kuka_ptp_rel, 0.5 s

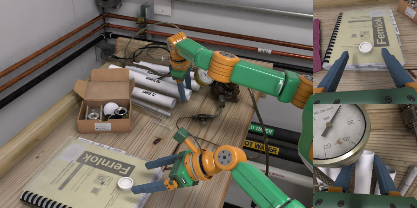R joints 103 31 96 50 58 80 148, 248 -549 981, -24 -17 -96, 69 66 -29, 40. L joints 75 -5 -76 72 -147 54 46, 512 -165 1019, 67 -52 -53, -61 -79 0, 74. Torso joints 809. Camera 653 385 1611, -25 -79 -56, -95 30 0

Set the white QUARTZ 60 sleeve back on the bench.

R: PTP_REL {A1 -2.51, A2 4.84, A3 1.59, A4 -4.33, A5 0.78, A6 -1.19, A7 -0.20}
R: GRIP(0.3)
L: PTP_REL {A1 3.06, A2 7.28, A3 3.45, A4 18.01, A5 2.55, A6 12.04, A7 3.94}
L: GRIP(79.6)
